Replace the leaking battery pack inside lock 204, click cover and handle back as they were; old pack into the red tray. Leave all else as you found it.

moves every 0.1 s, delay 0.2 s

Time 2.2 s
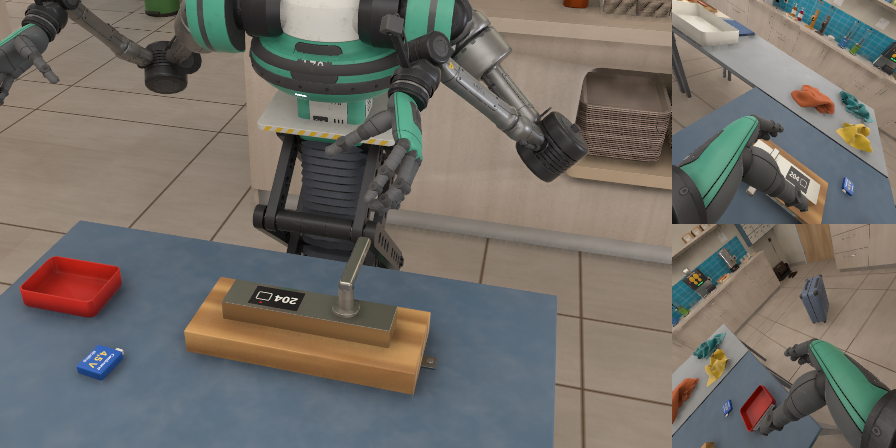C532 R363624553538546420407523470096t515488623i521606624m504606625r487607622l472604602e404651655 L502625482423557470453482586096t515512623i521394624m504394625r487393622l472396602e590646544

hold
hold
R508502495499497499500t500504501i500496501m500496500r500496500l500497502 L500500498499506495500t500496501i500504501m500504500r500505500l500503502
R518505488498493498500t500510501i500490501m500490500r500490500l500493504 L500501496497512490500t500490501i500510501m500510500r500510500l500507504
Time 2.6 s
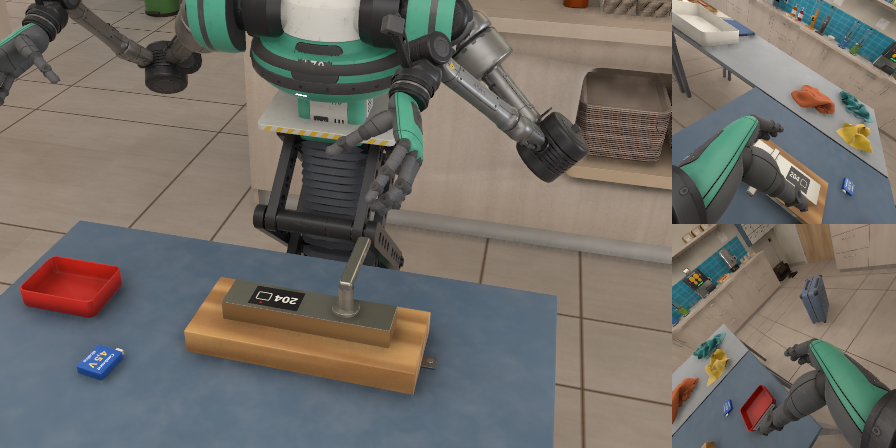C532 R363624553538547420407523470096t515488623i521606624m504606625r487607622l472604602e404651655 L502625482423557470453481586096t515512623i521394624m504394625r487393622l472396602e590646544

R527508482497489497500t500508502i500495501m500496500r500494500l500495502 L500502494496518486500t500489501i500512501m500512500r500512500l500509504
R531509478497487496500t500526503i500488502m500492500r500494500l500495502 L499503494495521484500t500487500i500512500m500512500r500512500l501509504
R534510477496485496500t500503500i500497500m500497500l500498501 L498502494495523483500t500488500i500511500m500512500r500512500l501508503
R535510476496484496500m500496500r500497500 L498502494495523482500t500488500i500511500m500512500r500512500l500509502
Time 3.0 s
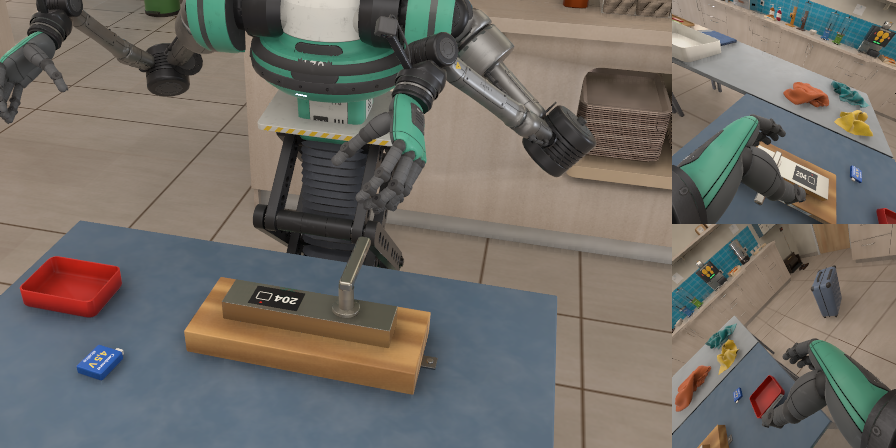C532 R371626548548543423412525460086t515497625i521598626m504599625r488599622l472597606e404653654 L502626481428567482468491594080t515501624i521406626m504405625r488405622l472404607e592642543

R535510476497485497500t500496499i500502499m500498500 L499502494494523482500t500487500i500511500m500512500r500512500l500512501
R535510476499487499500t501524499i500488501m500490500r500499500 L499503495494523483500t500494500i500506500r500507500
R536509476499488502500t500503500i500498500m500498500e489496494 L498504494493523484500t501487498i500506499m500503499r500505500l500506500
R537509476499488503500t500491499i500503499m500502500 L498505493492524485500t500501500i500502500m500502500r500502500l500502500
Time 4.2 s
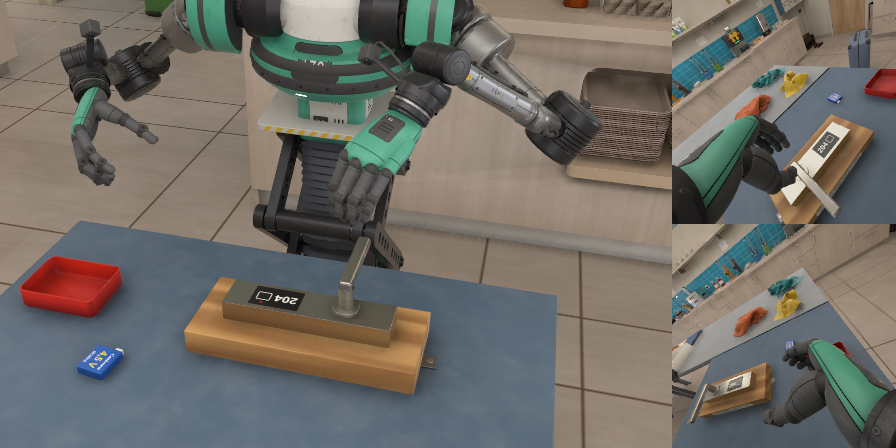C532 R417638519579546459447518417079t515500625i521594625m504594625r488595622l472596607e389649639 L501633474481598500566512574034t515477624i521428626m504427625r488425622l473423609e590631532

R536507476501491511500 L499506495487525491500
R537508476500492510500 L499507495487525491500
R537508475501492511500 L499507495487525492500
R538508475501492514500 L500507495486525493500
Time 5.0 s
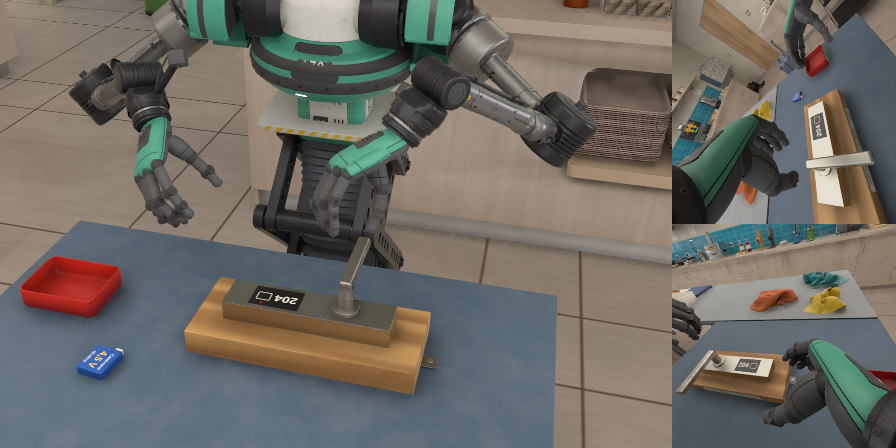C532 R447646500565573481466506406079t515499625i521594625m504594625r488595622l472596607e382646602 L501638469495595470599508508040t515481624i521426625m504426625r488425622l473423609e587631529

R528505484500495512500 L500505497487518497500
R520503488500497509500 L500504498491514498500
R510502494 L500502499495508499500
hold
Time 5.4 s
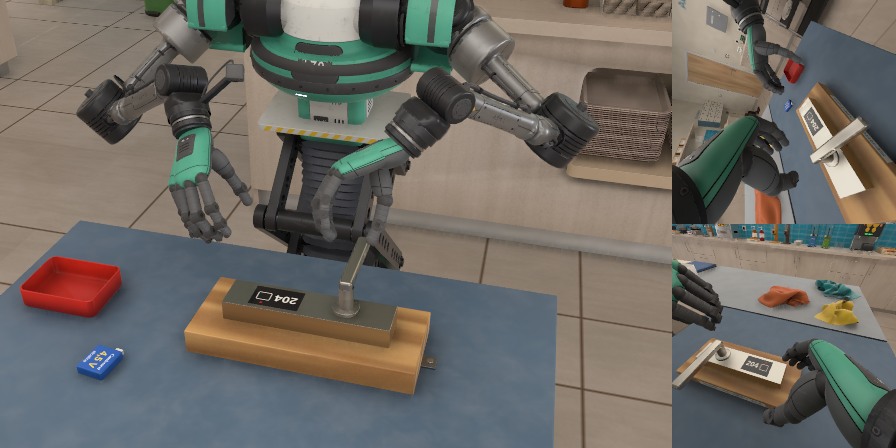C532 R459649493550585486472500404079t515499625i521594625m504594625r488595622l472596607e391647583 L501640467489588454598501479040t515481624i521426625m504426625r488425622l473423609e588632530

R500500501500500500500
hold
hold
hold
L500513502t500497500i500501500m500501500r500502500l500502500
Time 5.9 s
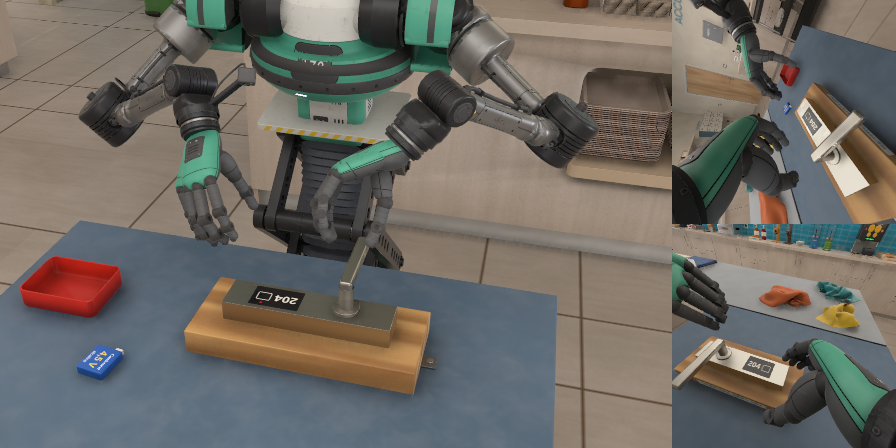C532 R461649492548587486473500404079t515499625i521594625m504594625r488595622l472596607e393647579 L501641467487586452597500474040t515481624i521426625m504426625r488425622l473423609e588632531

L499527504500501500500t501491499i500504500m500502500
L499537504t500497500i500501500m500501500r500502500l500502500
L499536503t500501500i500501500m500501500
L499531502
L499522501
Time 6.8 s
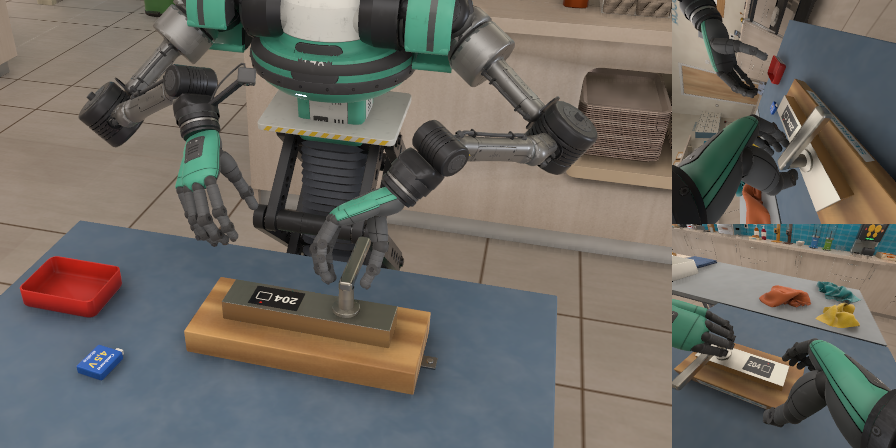C532 R461649492548587486473500404079t515499625i521594625m504594625r488595622l472596607e393647579 L500659468486587452596500473035t515478624i521428625m504427625r488427622l472425609e590638536

Lt500498500i500502500m500503500r500503500l500503500
Lt500495500i500505500m500505500r500505500l500505500
Lm500505500r500505500l500505500
Lt500496500i500505500m500505500r500505500l500505500
Lt500496500i500505500m500505500r500505500l500505500
Lt500496500i500505500m500505500r500505500l500505500
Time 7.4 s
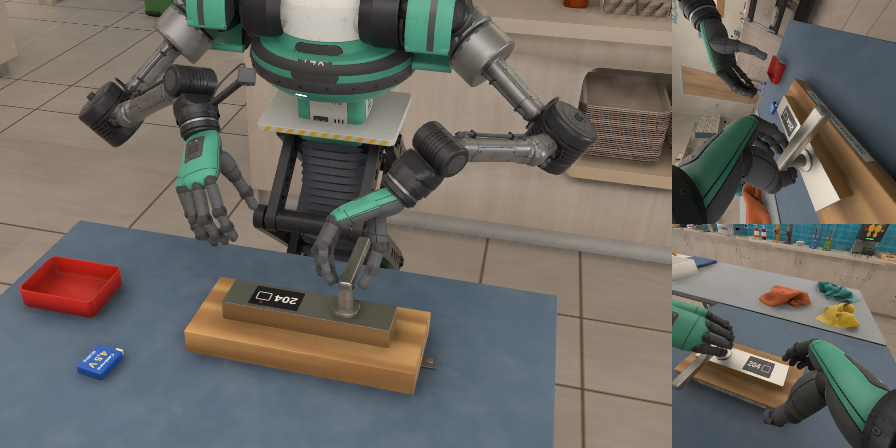C532 R461649492548587486473500404079t515499625i521594625m504594625r488595622l472596607e393647579 L500659468486587452596500473029t515475624i521431625m504431625r488431622l472429609e590638536

Lt500496500i500505500m500505500r500505500l500505500
Lt500496500i500505500m500505500r500505500l500505500
Lt501492498i500505499m500503499r500505500l500505500
Lt503470488i499515494m500508496
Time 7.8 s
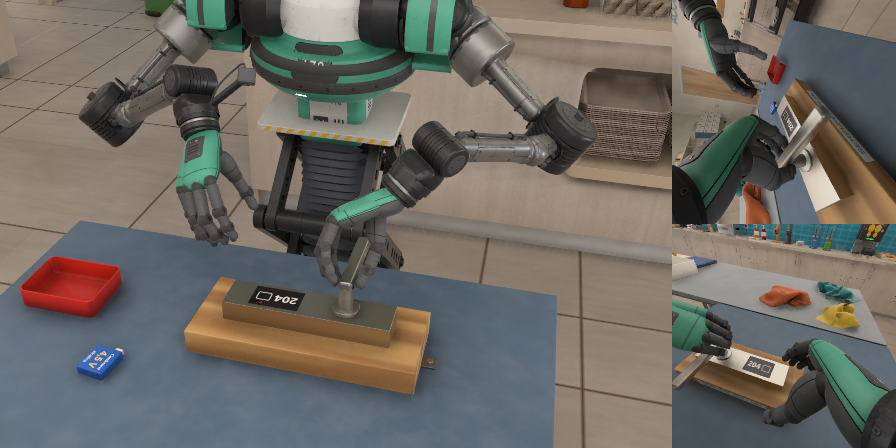C532 R461649492548587486473500404079t515499625i521594625m504594625r488595622l472596607e393647579 L500659468486587452596500473018t515471624i521437626m504437626r488438622l472436609e590638536

Lt507454473i499525488m501513493
Lt508450468i499528486m501516492r501508497
Lt508450468i500530485m501518492r501509496l500501500
L500496500t508451468l500502500
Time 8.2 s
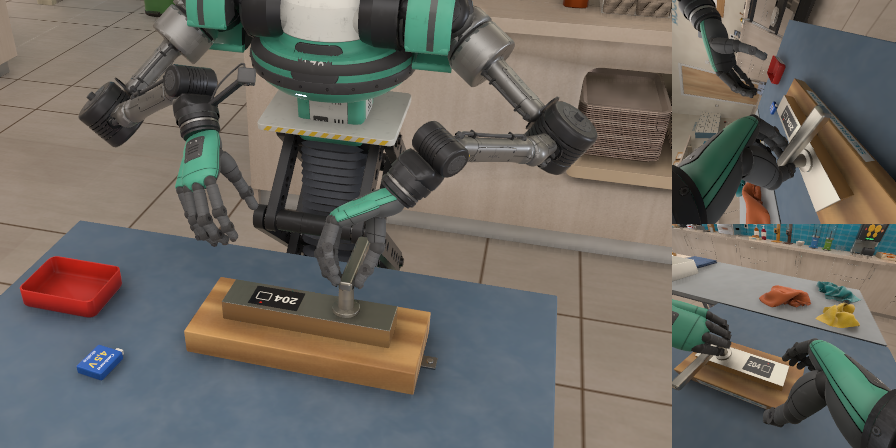C532 R461649492548587486473500404079t515499625i521594625m504594625r488595622l472596607e393647579 L500659468486587452596500473014t515468624i520439625m504438625r487441622l472441609e590638536

L500492501m500518491r500503499
L500488501i499531484r500501500
L499484501
L500480502r500503499
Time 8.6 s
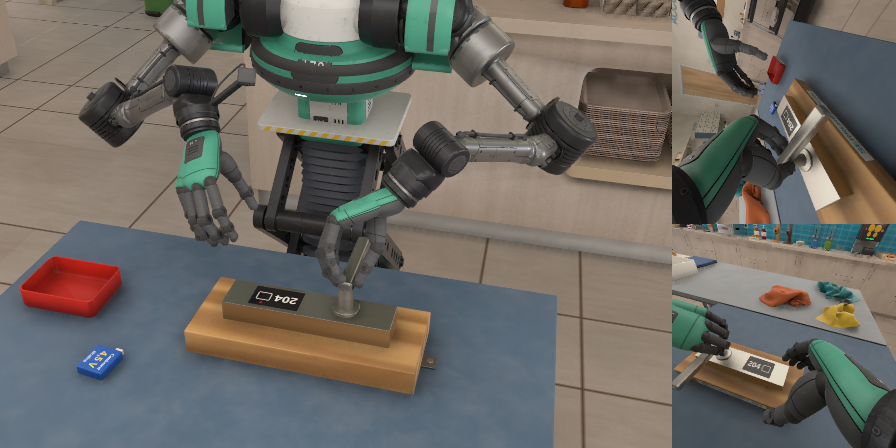C532 R461649492548587486473500404079t515499625i521594625m504594625r488595622l472596607e393647579 L500659468487587452596500473013t516467624i521439625m506438626r488448619l472442609e590637536

L500483501
L500489500
L500495499
hold
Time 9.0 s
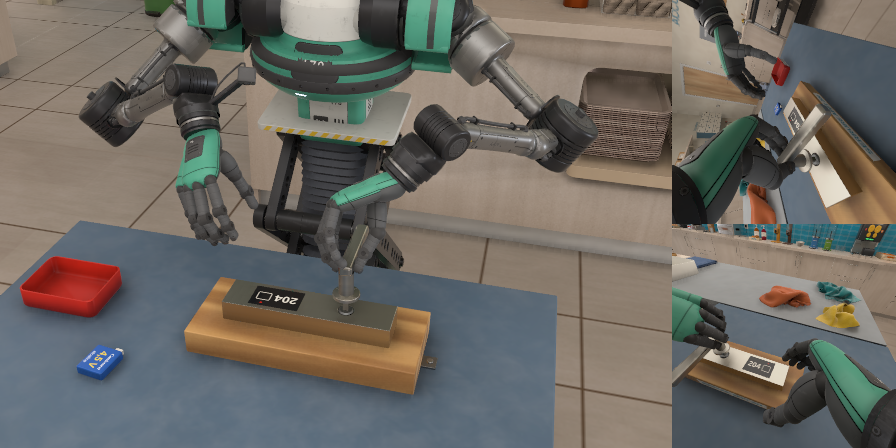C532 R461649492548587486473500404079t515499625i521594625m504594625r488595622l472596607e393647579 L500652469486586452596500473013t516466624i521438626m505438626r488450619l472443609e589636534

hold
hold
R508504492i500498500r500499500l500499501 L512491498t505457475i499527487m500517492r500500501
R518509483t500507501i500495501m500498500 L526482494t504463481i499523490m499515493r500499501
R528514475t500501500i500499500m500499500 L542479489t503468485i500521492m499513494r500498501e520482508
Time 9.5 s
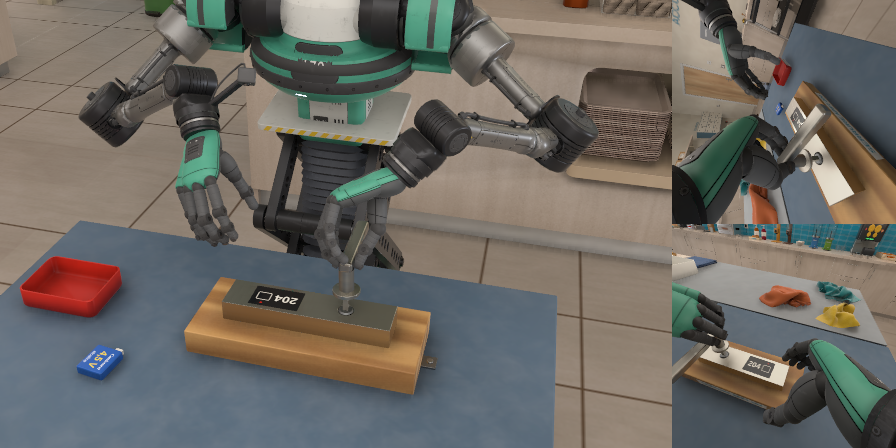C532 R461649492548587486473500404079t515499625i521594625m504594625r488595622l472596607e393647579 L500651468486586452596500473013t516466623i521438626m505438626r488451618l472443609e589635534

R534516471t500507500i500497500m500497500 L550483486t502471487i499519492r500496502
R536517469t500497499i500503500m500501500 L555488484t502473489i496518493m501512495r500498501
R536518468m500501500 L556492485t501474489i497517493
R533521471 L556494485t501476490m501511495
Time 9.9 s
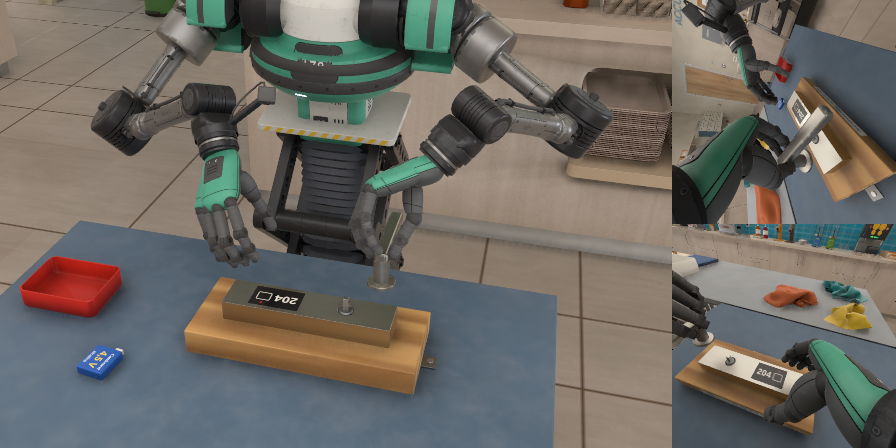C532 R470654483548587487473500404073t515503625i521591625m504592625r488594622l472595607e402648572 L515645464486586452596500473014t516467624i523438626m504438626r488449620l472443609e596630537

R529524476 L553495486t501476491i499516494
R521527485 L544496488t501477491
R514528493e511505500 L532496491m500510496
R506525498 L517497496t501477492i499515495
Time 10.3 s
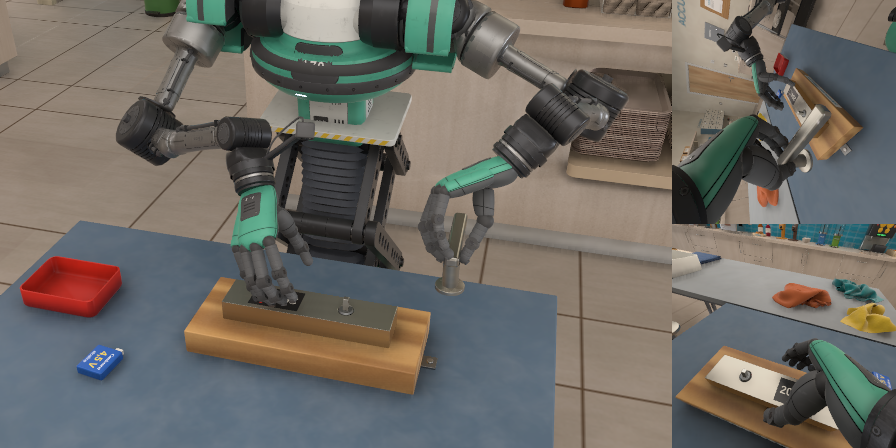C532 R484663471548587487473500404078t515500624i521594626m504593625r488594622l472595607e414649563 L537642458486587452596501473014t516468624i522439626m504438626r488449620l472443609e603625542

R502519500
R500511501 Lt500478492
hold
R500500500
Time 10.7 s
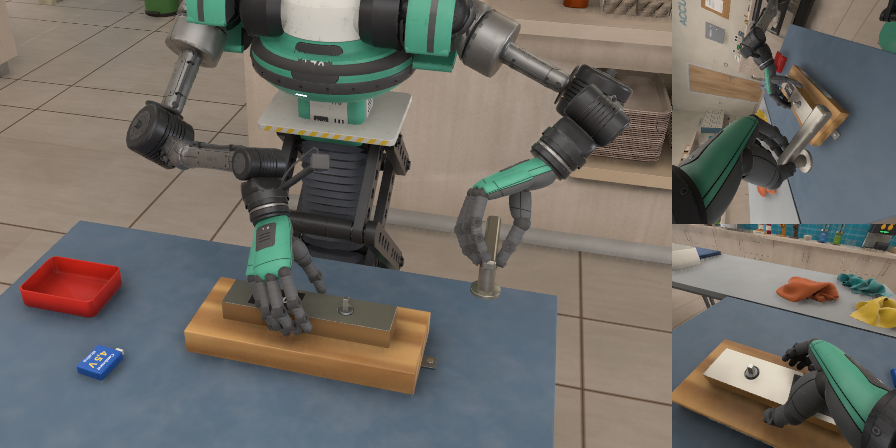C532 R487673468548587486473500404078t515500624i521594626m504593625r488594622l472595607e418651564 L546641455486587452596501473014t516468624i521438626m504438626r488449620l472443609e604623543

hold
Rt500503500i500499500m500497500r500497500l501491502 L500499500
Rt500505500i500497500m500495500r500495500l501489502
Rt500505500i500497500m500495500r500495500l500491501
Rt500505500i500497500m500495500r500495500l500494500
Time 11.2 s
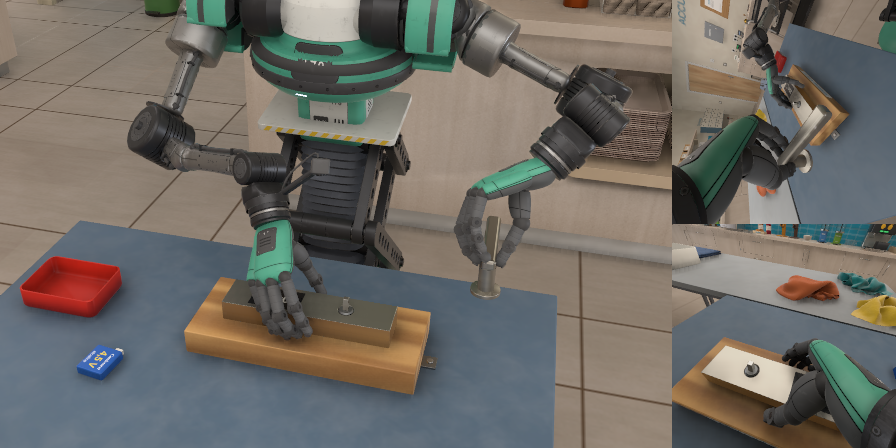C532 R488674468548587486473500404077t515501624i521593626m504593625r488594622l472592608e418651564 L546642455486587452596501473014t516468624i521438626m504438626r488449620l472443609e604623543

Rt500505500i500497500m500495500r500495500l500494500
Rt500505500i500497500m500495500r500495500l500494500
Rt500505500i500497500m500495500r500495500l500494500
Rt500505500i500496500m500495500r500495500l500499500
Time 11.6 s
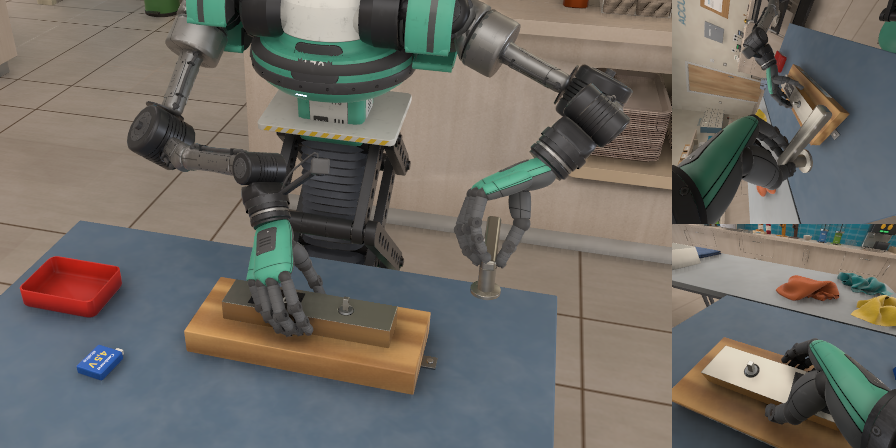C532 R488674468548587486473500404065t515507624i521590626m504586625r488587622l473581609e418651564 L546642455486587452596501473014t516468624i521438626m504438626r488449620l472443609e604623543

Rt500499500m500495500r500495500
Rt500499500i500496500m500495500r500495500 L500499501
Ri500496500m500500499r500499500
Ri500496500
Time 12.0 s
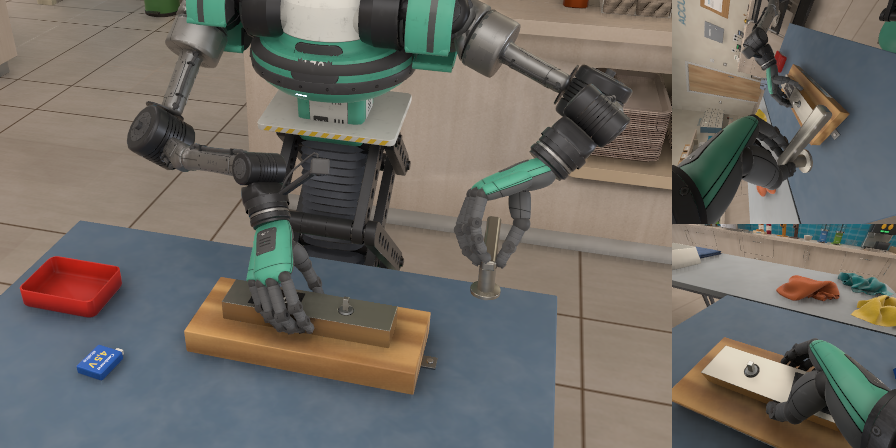C532 R488674468548587486473500404058t515510624i521586626m504581625r488581622l473579609e418651564 L546642455486587452596501473014t516468624i521438626m504438626r488449620l472443609e604623543

Ri500496500m500501500r500501500
Ri500495500
Ri500495500
Rt501522498i500490499m500494499r500497500l500497500
Rt503544489i499479495m500488497r500494499l500496501
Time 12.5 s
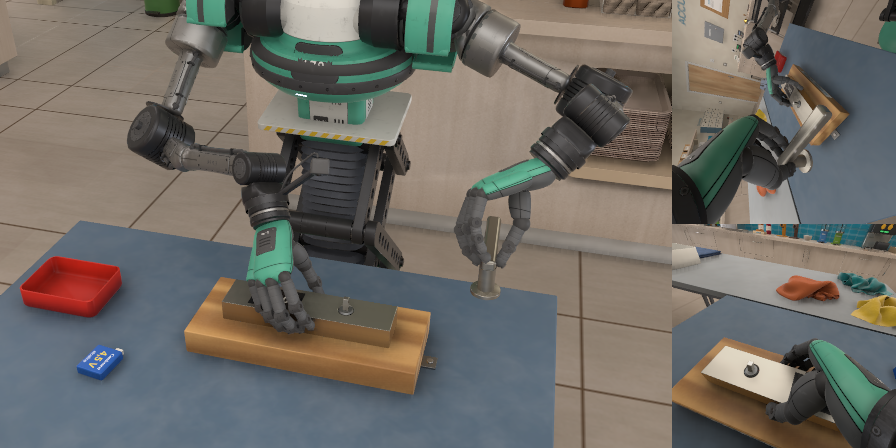C532 R487674468548587486473500404057t515508624i521580626m504581625r488581622l473579609e418651564 L546642455486587452596501473014t516468624i521438626m504438626r488449620l472443609e604623543

Rt506558477i499469491m500484496r500492499l500495501
Rr500492499
R499495501t506557475i500466489m501482495l500496500
R500491500r501491499
R500487500500501499500m500481495 Lt499479492i499515494
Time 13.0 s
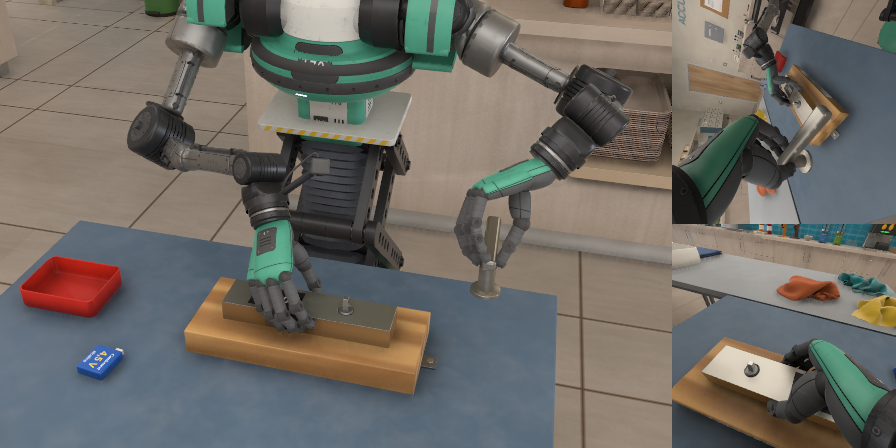C532 R488674469548587486473500404051t515513624i521579625m504579625r487579622l472579609e418651564 L546642455486587452596501473014t516468624i521438626m504438626r488449620l472443609e604623543

R500481501i498467490l500495500
R500473501
R501469502
R502464509
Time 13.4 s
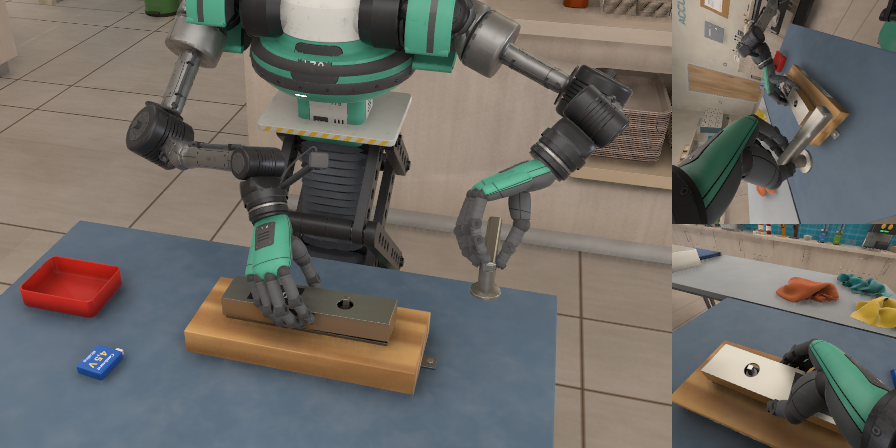C532 R487670468549586486473500404051t516512625i521578625m504579625r488579622l472578609e418650563 L546642455486587452596500473014t515468624i521439625m504438626r488448620l472443609e604623543

R504466520t503557475i501466490r500492498l502496500e495493496
R508479534e492501504
R512496545e492511513
R514509551e493517519
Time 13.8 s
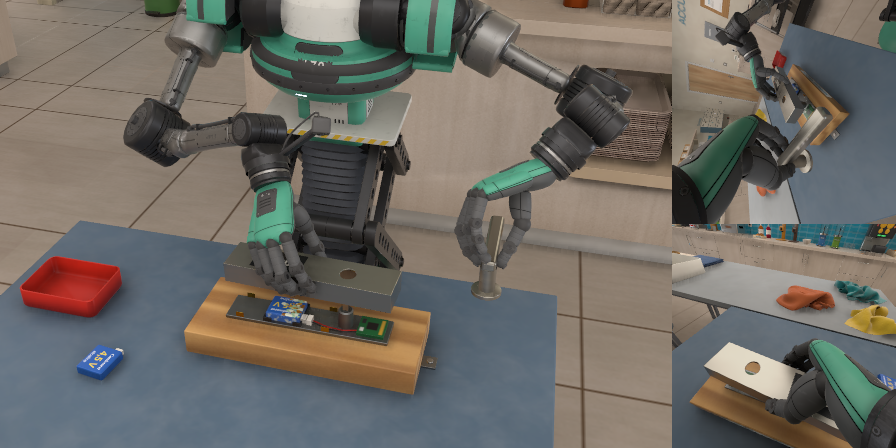C532 R489658472549586486473500404051t518512625i520578625m503578625r487577622l472576609e417648561 L546642455486587452596501473014t515468624i521439625m504438626r488448620l472443609e604623543

R514513551e494517521
R512523546t501558475e495517523
R510533538e495518525
R507542525e496516524
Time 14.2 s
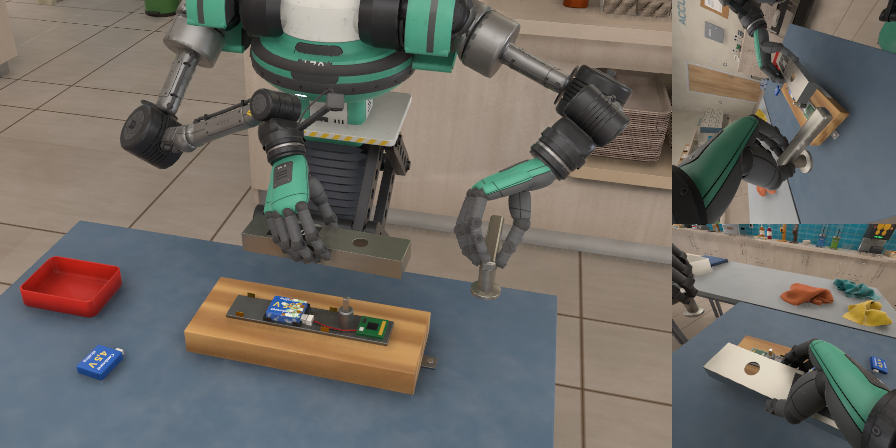C532 R494658491549586486472499404051t518512625i521578625m503578625r487577621l473576609e414653568 L546642455486587452596501473014t515468624i521439625m504438626r488448620l472443609e604623543

R504543513e497512521
R501537506e498508515
R500527504e498506510
R500518502e499504506
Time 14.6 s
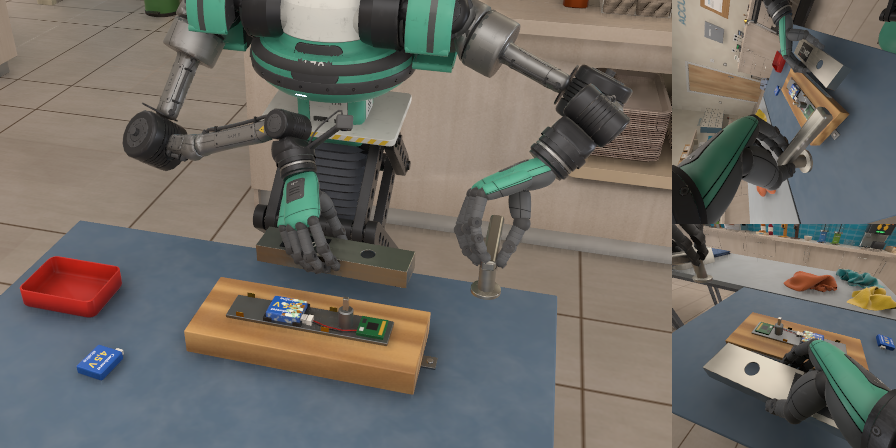C532 R497674502549586486473500404051t518512625i521578625m503578625r487577621l473576609e412660578 L546642455486587452596501473014t515468624i521439625m504438626r488448620l472443609e604623543

R500513501t500558475m502483495r501492499
R500506501
hold
R500499500
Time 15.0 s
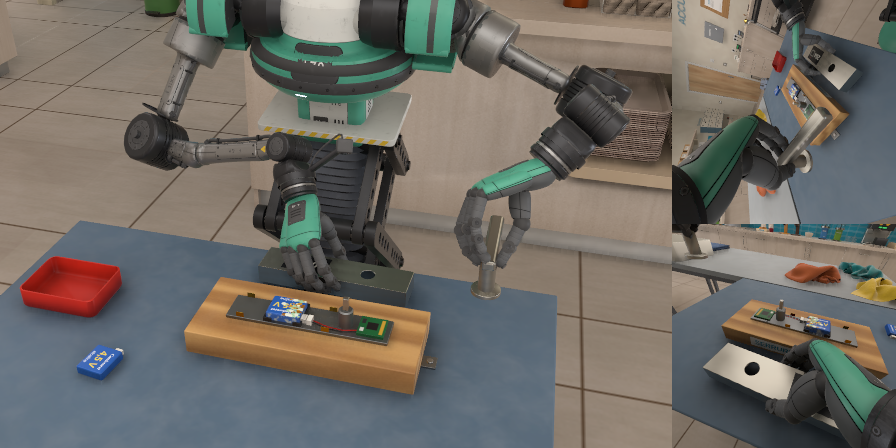C532 R497683503549586486473500404051t517512625i521578625m504578625r487577621l473576609e411661581 L546642455486587452596501473014t515468624i521439625m504438626r488448620l472443609e604623543

hold
R500500500t499546485i499475494m500487497r500494499l500497500 Lt501478492
Rt499517498i500491499m500495499r500498500l500499500
Rt500499500i500501500m500501500r500501500l500501500
Rt500499500
Rt500500499i500502500m500502500r500502500l500502500
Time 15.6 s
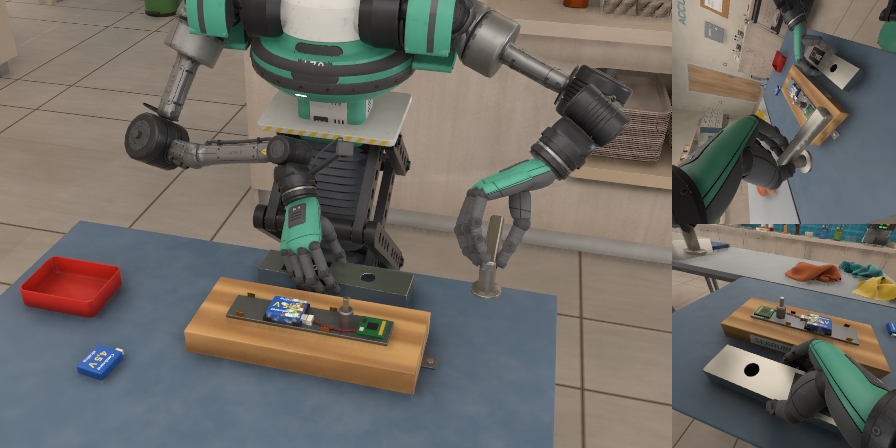C532 R497684503549586486473500404052t516511625i521578626m504578625r488578622l473577609e412662581 L546642455486587452596501473014t515468624i521439625m504438626r488448620l472443609e604623543

Rt500500499i500503500m500503500r500503500l500503500
Rt500497499i500506500m500505500r500506500l500505500
Rt499492500i500510500m500510500r500510500l499510500
Rt499492500i500511500m500512500r500512500l500509500
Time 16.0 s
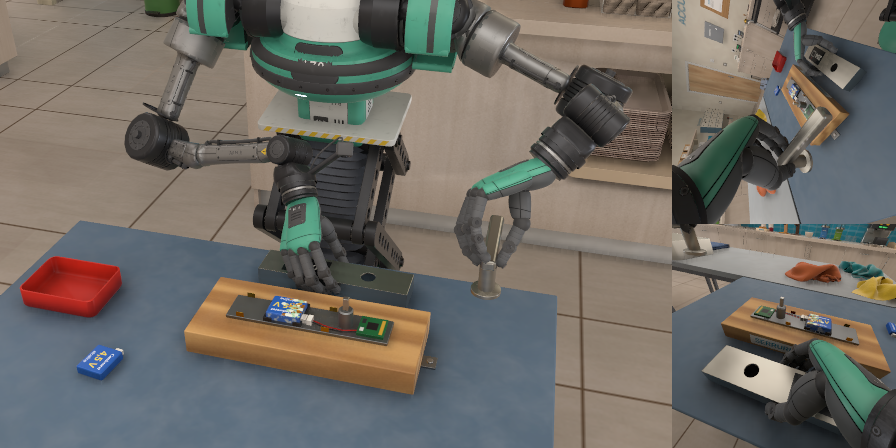C532 R497684503549586486473500404057t516508624i521580626m504580625r488580622l473579609e412662581 L546642455486587452596501473014t515468624i521439625m504438626r488448620l472443609e604623543

Rt499496501i500506500m500507500r500507500l500504500
R500497500t499501501i500501500m500501500r500501500l500503499
R500486500t500502500i500498500m500498500
R499473499t500502500
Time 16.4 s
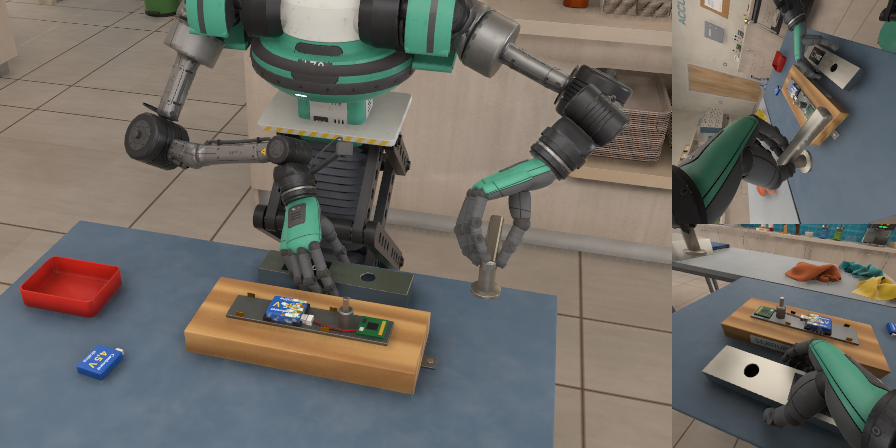C532 R497684503549586486473500404077t515501624i521592626m504593625r488593622l473590609e412662581 L546642455486587452596501473014t515468624i521439625m504438626r488448620l472443609e604623543

R497461496 Li499514495r500501500
R494457491e500487480
R487461479e498484479
R480472468e496483481 Lr500499500
